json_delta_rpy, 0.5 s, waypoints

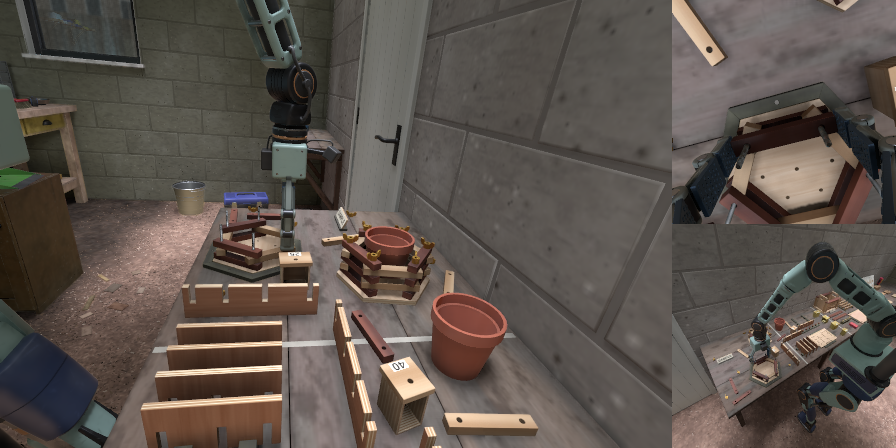R 391 373 54, 0 0 -100, 0 -100 0, 99. Base. Camera 379 -252 334, 16 91 -38, 99 -14 8

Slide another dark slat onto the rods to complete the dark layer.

{"arm": {"position": {"x": -0.1, "y": 0.1, "z": -0.3}, "grip": 0.81}, "base": {"forward": -0.1, "left": 0.1, "turn_left": 0.0}}
